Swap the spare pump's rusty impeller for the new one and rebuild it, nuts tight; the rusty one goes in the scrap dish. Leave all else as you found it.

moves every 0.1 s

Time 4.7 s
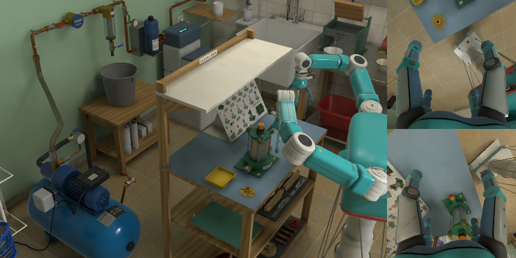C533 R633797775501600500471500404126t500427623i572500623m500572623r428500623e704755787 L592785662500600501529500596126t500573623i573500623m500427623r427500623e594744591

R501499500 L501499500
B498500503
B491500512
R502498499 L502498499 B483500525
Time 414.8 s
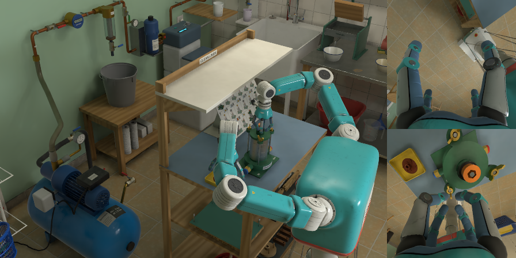C533 R582807718501600500598499479023t500482623i518500623m500518623r482500623e650752742 L532793616500600501546500589126t500573623i573500623m500427623r427500623e530757545

R511490512500459500500e513502503
R512496515500449500500e514504504
R512498515500445500500e513507505
R512499514500445500500e513507505
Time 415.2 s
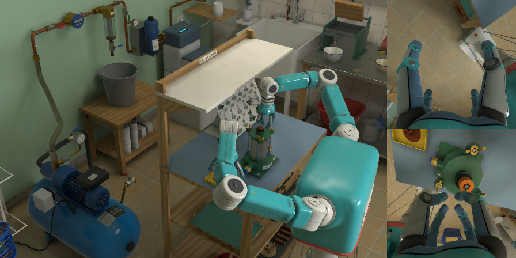C533 R586805725501600500586500551022t500482623i518500623m500518623r482500623e656754744 L532793616500600501546500589126t500573623i573500623m500427623r427500623e530758546

R512499514500445500500
R512499514500445500500
R513499515500445500500
R512499514500444500500
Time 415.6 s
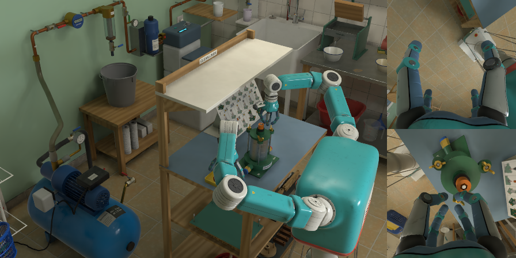C533 R591805732500600500520500598022t500482623i518500623m500518623r482500623e661757746 L532793616500600501546500589126t500573623i573500623m500427623r427500623e530757545

R512498514500444500500
R512499514501445500500e513503501
R511502514501447500500e513503501
R510504512500452500500e511506502
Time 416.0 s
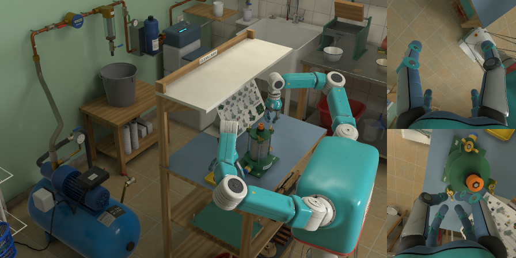C533 R595806737500600500451500587022t500482623i518500623m500518623r482500623e667760747 L532793616500600501546500589126t500573623i573500623m500427623r427500623e530757545

R507509508500468500500e508506502
R504512504500485500500e505504501
R502508500
R501501499500499500500
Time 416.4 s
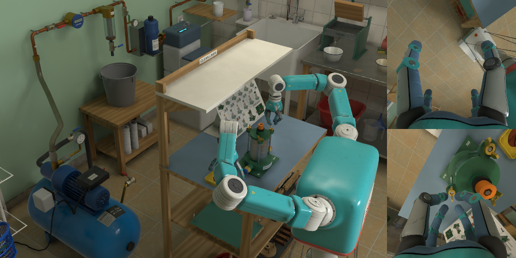C533 R597810740501600500427500568022t500482623i518500623m500518623r482500623e669761747 L532793616500600501546500589126t500573623i573500623m500427623r427500623e530758545

hold
hold
R500503500500498500500
R500509500500497500500
R500515500500497501500
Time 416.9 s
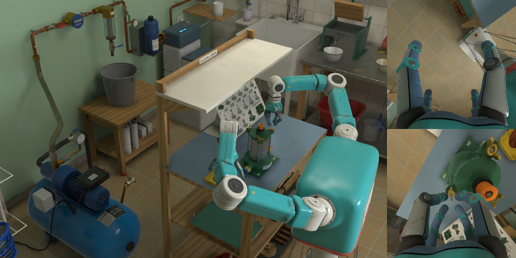C533 R596812740500600500425500566022t500482623i518500623m500518623r482500623e669762748 L532793616500600501546500589126t500573623i573500623m500427623r427500623e530757546

R500519500
R501518500501499500500
R501513499
R501506499500500500500
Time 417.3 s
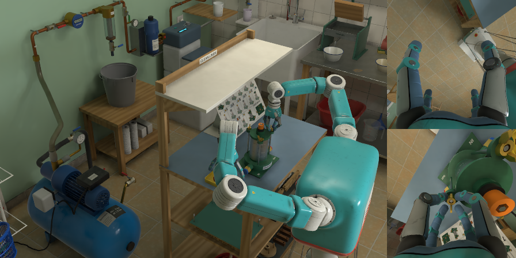C533 R596820740500600500424500565022t500482623i518500623m500518623r482500623e669764748 L532793616500600501546500589126t500573623i573500623m500427623r427500623e530757546

hold
R501499500
hold
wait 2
R500499499500520500500t500505500i495500500m500496500r505500500
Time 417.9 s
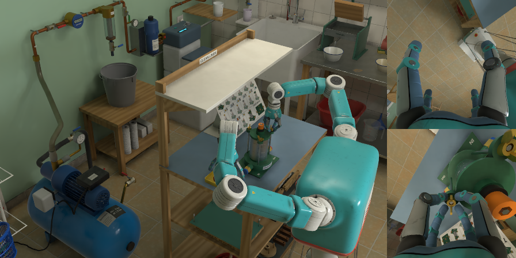C533 R597821740500600500424500565022t500482623i518500623m500518623r482500623e669765749 L532793616500600501546500589126t500573623i573500623m500427623r427500623e530757546

R500499499500541500500
R500498500500549500500t500505500i494500500m500495500r505500500e500496499
R500498500500549501500t500500499i494500500m500495500r506500500
R500499500500549501500i498500500m500494500r502500500
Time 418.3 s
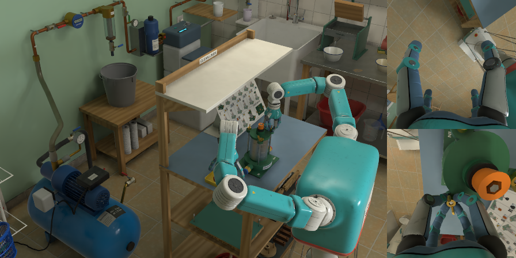C533 R596820740500600500480500598016t500485624i513500624m500514624r486500624e669764748 L532793616500600501546500589126t500573623i573500623m500427623r427500623e530757545

R501499500500547500500t500503499i497500499m500498499r503500499
R500499499500537500500t500508497i491500495m500492495r509500495
R500499499500527500500t500512495i485500491m500487492r515500492
R500499500500521500500i487500492m500488493r513500492
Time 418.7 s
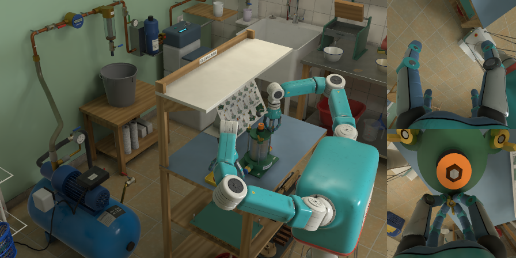C533 R597821740500600501536499593013t500486623i512500624m500513623r487500624e669764748 L532793616500600501546500589126t500573623i573500623m500427623r427500623e530757545

R500498500500520500500t500509496i487500493r513500493
R500498500500520501500m500488494r513500493e502497499
R500498500500520501500t500510495i485500492m500486493r515500492
R500498500500520500500t500511494i483500490m500485491r516500491
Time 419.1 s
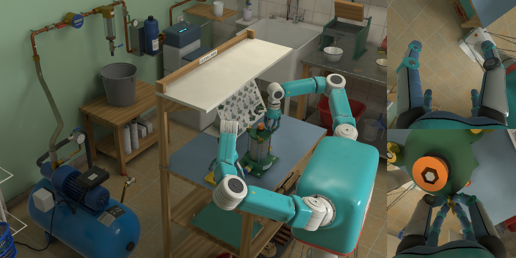C533 R597821740500600500562500578012t500487623i512500623m500513623r487500623e669763748 L532793616500600501546500589126t500573623i573500623m500427623r427500623e530757545

R500498500500520500500t500512494i482500490m500484491r517500491
R500498500500520500500r517500490
R500498500500520500500
R500498500500520500500
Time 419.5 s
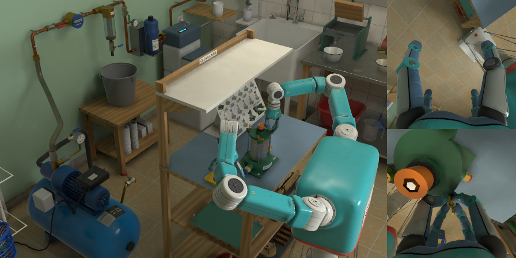C533 R597821740501600500583499557012t500487623i512500623m500512623r488500623e669763748 L532793616500600501546500589126t500573623i573500623m500427623r427500623e530757545

R500498500500521501500
R500498500500521501500
R500498500500520500500e500496499
R500498499500520500500
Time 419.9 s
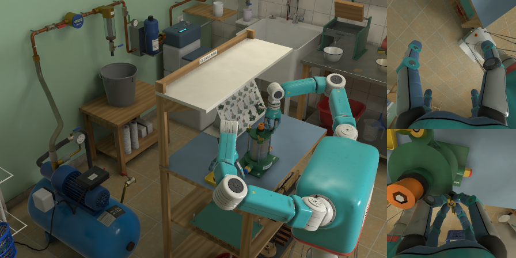C533 R597821740500600500596500529012t500487623i512500623m500512623r488500623e669762748 L532793616500600501546500589126t500573623i573500623m500427623r427500623e530757545

R500498499500520500500
R500498500500520500500
R500498500500521500500
R500498499500521501500
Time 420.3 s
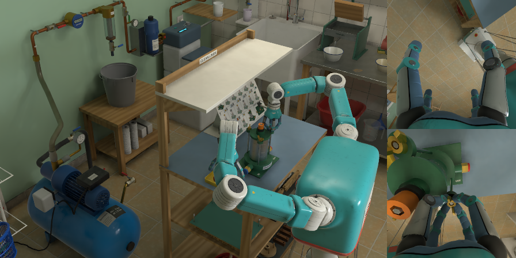C533 R597821740501600500600499503012t500487623i512500623m500513623r488500623e669762748 L532793616500600501546500589126t500573623i573500623m500427623r427500623e530757545

R500498499500521501500
R500498500500520500500
R500498500500520500500
R500498499500520500500
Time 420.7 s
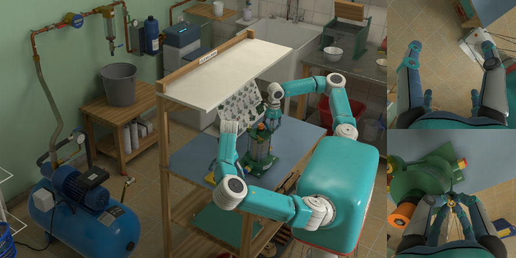C533 R597821740500600500595500469012t500488623i512500623m500513623r488500623e669762748 L532793616500600501546500589126t500573623i573500623m500427623r427500623e530757545

R500498499500521500500
R500498500500521500500i483501490r516501491
R500498500500520501500e500496498
R500498499500520501500
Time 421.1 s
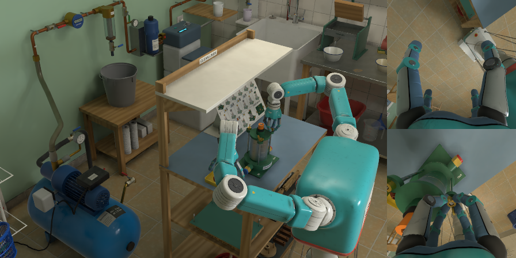C533 R597821740500600500582500442012t500488623i512500623m500513623r488500623e669761747 L532793616500600501546500589126t500573623i573500623m500427623r427500623e530757545

R500498499500520500500
R500498500499520500500
R500498500499521500500i483501490r516501491
R500498499500521500500
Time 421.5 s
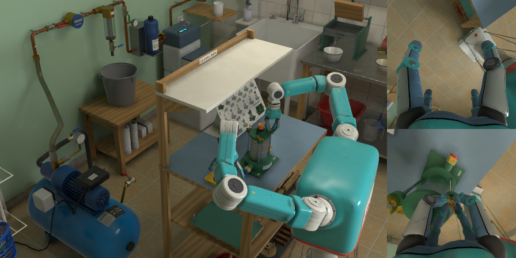C533 R597821740500600499561499421013t500487623i512500623m500513623r488500623e669761747 L532793616500600501546500589126t500573623i573500623m500427623r427500623e530757546

R501499500500498500500
hold
hold
R501499499500504500500
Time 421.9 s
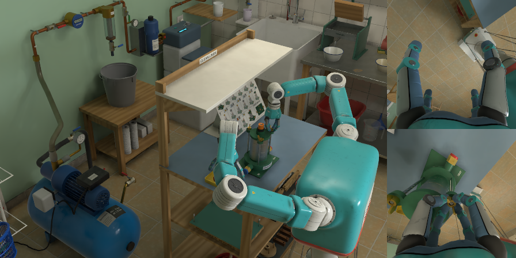C533 R597821740500600499565499424013t500487623i512500623m500513623r488500623e669761747 L532793616500600501546500589126t500573623i573500623m500427623r427500623e530758546

hold
R500498500500502500500
R500498500500496500500t500509495i487500492m500487493r513500493
R501499499500489500500t500502498i497500497m500496497r503500497
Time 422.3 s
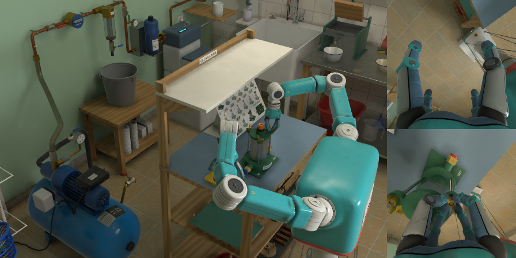C533 R597821740500600499567499425013t500487623i512500623m500513623r488500623e669761747 L532793616500600501546500589126t500573623i573500623m500427623r427500623e530758546

R501499499500484500500t500496500i505500500m500504500r495500500
R500498500500483500500t500494500i507500500m500506500r494500500
R500494500500489500500t500494500i507500500m500506501r494500501
R501490499500496500500t500497500i504500500
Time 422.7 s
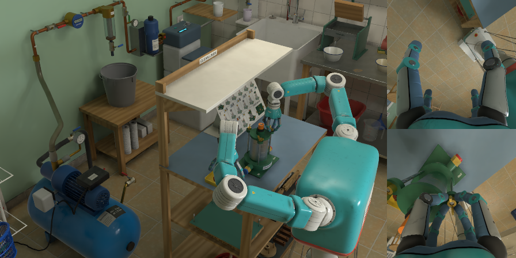C533 R596820740501600499581499442022t500482623i518500623m500517623r483500623e669761747 L532793616500600501546500589126t500573623i573500623m500427623r427500623e530758546

R501483499r498500500
R501477500m500501500
R501478499m500499500
R501484499
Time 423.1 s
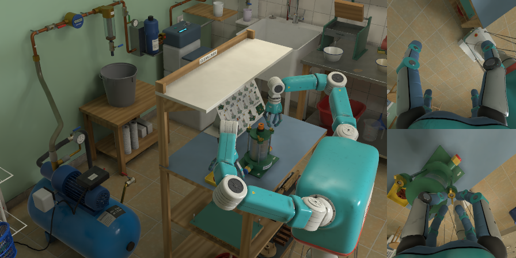C533 R597812740501600499582499442025t500481623i519500623m500519623r481500623e669760747 L532793616500600501546500589126t500573623i573500623m500427623r427500623e530757546

R501491500
hold
hold
Rm500501500
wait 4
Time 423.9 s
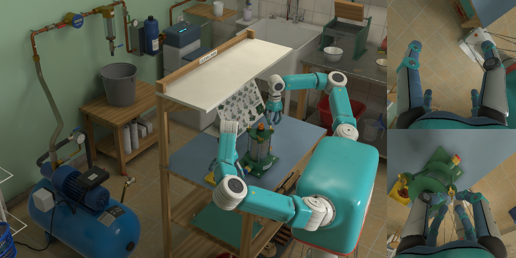C533 R597810740501600499581499442025t500481623i519500623m500519623r481500623e669759747 L532793616500600501546500589126t500573623i573500623m500427623r427500623e530758546

R503491498t500493500i507500500m500507500r493500500
R507485494500501500500t500485500i515500500m500516500r485500500
R520486485500504500500t500478500i523500500m500523500r477500500
R533491477501507500500t500474500i527500500m500527500r473500500
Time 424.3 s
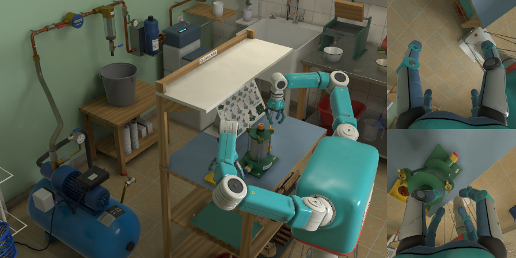C533 R600806737501600499580499440051t500467623i531500623m500532623r469500623e673758746 L532793616500600501546500589126t500573623i573500623m500427623r427500623e530758546

R541493472501509501500
R542491470500510501500
R535482474499510500500
R526475481500510499500
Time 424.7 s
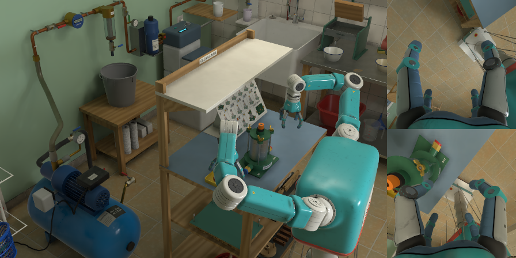C533 R617802726499600500570501429088t500449623i551500623m500550623r449500623e688759743 L532793616500600501546500589126t500573623i573500623m500427623r427500623e530758546

R515481490500507499500
R505492497499504500500m500501500
R501505500499503500500
R500513500
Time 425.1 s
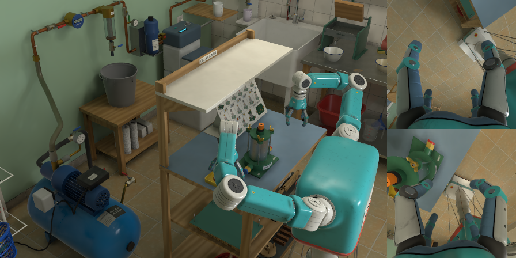C533 R621798723500600500564500423089t500448623i551500623m500551623r449500623e690759743 L532793616500600501546500589126t500573623i573500623m500427623r427500623e530758546

R501510500
hold
hold
R500499499
hold
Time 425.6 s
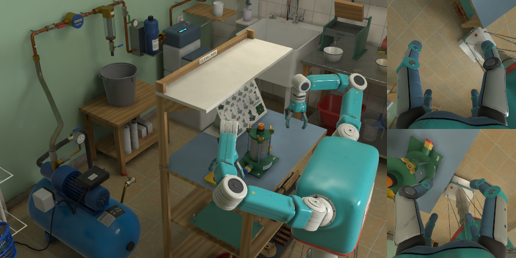C533 R621801723500600500564500423090t500448623i551500623m500552623r449500623e691759743 L532793616500600501546500589126t500573623i573500623m500427623r427500623e530758546

hold
hold
hold
hold
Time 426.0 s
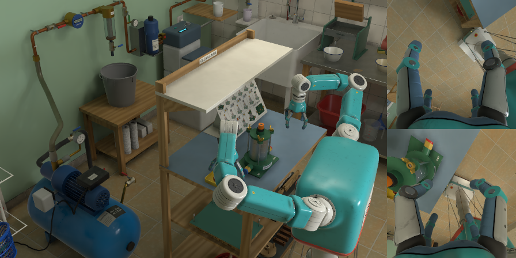C533 R621801723500600500564500423090t500448623i551500623m500552623r449500623e691759743 L532793616500600501546500589126t500573623i573500623m500427623r427500623e530758546

hold
hold
hold
hold
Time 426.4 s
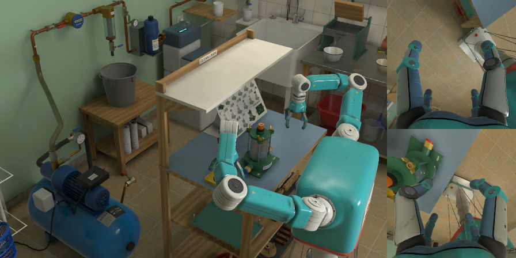C533 R621801723500600500564500423090t500448623i551500623m500552623r449500623e691759743 L532793616500600501546500589126t500573623i573500623m500427623r427500623e530758546

done
